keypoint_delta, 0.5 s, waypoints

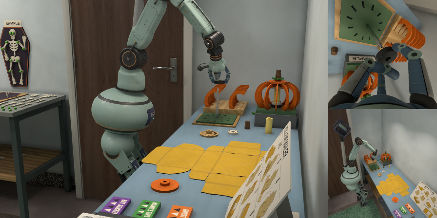R 284 312 1880, 17 88 45, 31 -48 82, 51, tips 0 28 102, 33 15 150, -33 14 150. Base. Camera 1307, 0 24 97, 100 1 0

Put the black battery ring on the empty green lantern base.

R490643485510484539496487509i485497497m515498497 B500500500
